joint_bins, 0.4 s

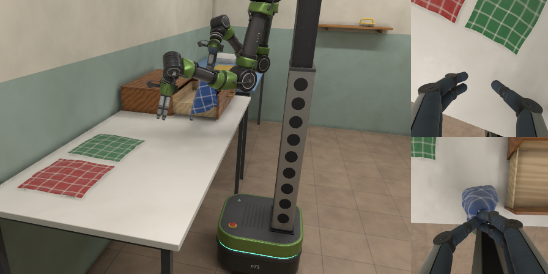R joints -45 0 135 25 -99 138, 329 75 312, 17 2 -99, 10 -100 0, 0, tips 0 -7 145, 12 6 146, -12 4 146. L joints 44 7 104 45 -113 76, 445 459 191, 20 6 -98, 31 -95 0, 42, tips 0 30 146, 12 -29 147, -12 -29 147. Torso joints 751. Base. Camera -32 1772 642, 20 -91 -37, -97 -22 3

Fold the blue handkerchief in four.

124 134 122 127 128 129 0 128 128 128 128 128 128 128 128 128 131 130 126 128 127 126 84 128 128 128 128 128 128 128 128 128 128 128 128 128
